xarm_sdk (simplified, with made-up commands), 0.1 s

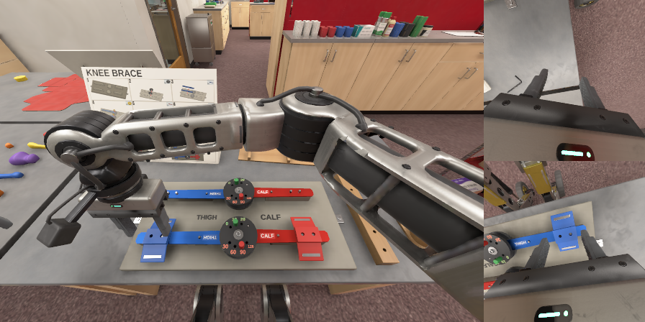R 243 193 93, -18 0 -98, -1 100 0, 62. L 202 440 149, 0 0 -100, -91 42 0, 62. Base. Head 0 47. Camera 120 0 430, 68 0 -73, 0 -100 0
right.set_servo_cartesian([242.9, 192.5, 92.7, -179.8, -10.5, -179.7])
right.set_gripper_position(478)
left.set_servo_cartesian([201.7, 439.9, 149.3, 180.0, -0.2, -115.1])
left.set_gripper_position(478)
base.move(0.0, 0.0, 0.0)
head.move(0.0, 47.0)

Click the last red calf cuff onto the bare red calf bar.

right.set_servo_cartesian([243.1, 192.6, 106.4, -179.7, -10.5, -179.6])
